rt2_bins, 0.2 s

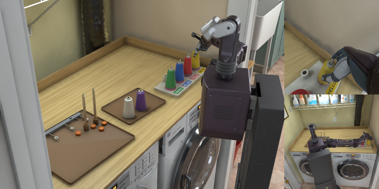R 184 -803 116, 40 -7 -91, -14 -99 1, 36, tips 14 5 105, 13 72 105, 5 37 56, -9 36 49, -18 34 45. Base. Camera 107 1213 1054, 16 -84 -52, -98 -19 0

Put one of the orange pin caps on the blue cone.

0 128 128 130 128 128 128 144 128 130 128 128 128 128 128 128 130 128 127 130 128 127 130 128 128 128
